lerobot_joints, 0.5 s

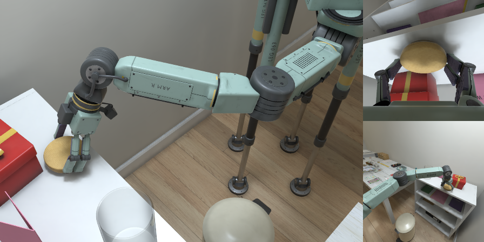R joints 35 100 84 60 102 75 143, 557 -692 25, 25 -43 -87, 86 51 0, 98. Torso joints 542. Camera 1099 -408 778, -65 -1 -76, -2 100 1
{"j1.pos": 34.7, "j2.pos": 99.8, "j3.pos": 84.4, "j4.pos": 60.3, "j5.pos": 101.7, "j6.pos": 75.5, "j7.pos": 142.9, "grip.pos": 82, "t1.pos": 542.0}

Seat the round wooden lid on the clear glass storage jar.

{"j1.pos": 32.3, "j2.pos": 104.5, "j3.pos": 81.8, "j4.pos": 61.2, "j5.pos": 98.6, "j6.pos": 79.8, "j7.pos": 143.5, "grip.pos": 73, "t1.pos": 542.1}
